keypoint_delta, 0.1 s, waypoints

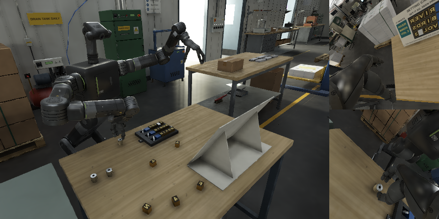R -260 556 877, 0 100 0, -76 0 64, 37, tips 15 21 124, 24 72 125, 7 73 125, -10 40 66, -22 39 59. L 172 256 1258, 0 100 0, -88 0 48, 96, tips 15 12 123, 21 -106 124, 4 -106 125, -13 -107 122, -28 -104 102. Base. Camera 612, -2 42 91, 100 4 0

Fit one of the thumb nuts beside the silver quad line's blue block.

R500500500497500503504500497t500502500i500497500m500497500r500500500l500500500 L501500501498500498499501500 B501500500
